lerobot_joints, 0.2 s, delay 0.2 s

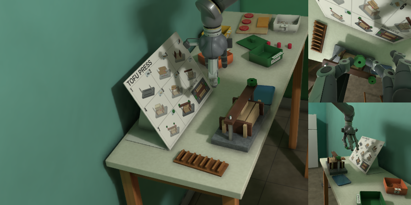R joints -13 29 -16 100 -6 61 43, 612 -2 194, 0 0 -100, 38 -93 0, 30, tips 0 -28 176, 30 95 176, 0 25 177, -30 99 175. Torso joints 852. Base. Camera -20 1197 1015, 51 -66 -55, -83 -54 -12
{"j1.pos": -12.5, "j2.pos": 28.8, "j3.pos": -16.4, "j4.pos": 99.9, "j5.pos": -6.5, "j6.pos": 61.4, "j7.pos": 43.1, "grip.pos": 20, "thumb_x.pos": 0.0, "thumb_y.pos": -27.8, "thumb_z.pos": 175.5, "index_x.pos": 30.3, "index_y.pos": 95.1, "index_z.pos": 175.9, "middle_x.pos": 0.0, "middle_y.pos": 25.3, "middle_z.pos": 177.5, "ring_x.pos": -30.3, "ring_y.pos": 99.3, "ring_z.pos": 174.8, "t1.pos": 851.8, "forward.pos": 0.0, "left.pos": 0.0, "turn_left.pos": 0.0}

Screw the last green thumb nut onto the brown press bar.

{"j1.pos": -16.2, "j2.pos": 21.9, "j3.pos": -12.5, "j4.pos": 109.1, "j5.pos": -9.3, "j6.pos": 57.9, "j7.pos": 35.7, "grip.pos": 10, "thumb_x.pos": 0.0, "thumb_y.pos": -16.8, "thumb_z.pos": 172.5, "index_x.pos": 30.3, "index_y.pos": 94.9, "index_z.pos": 176.0, "middle_x.pos": 0.0, "middle_y.pos": 9.0, "middle_z.pos": 172.2, "ring_x.pos": -30.3, "ring_y.pos": 99.7, "ring_z.pos": 174.6, "t1.pos": 851.8, "forward.pos": 0.1, "left.pos": 0.0, "turn_left.pos": 0.0}
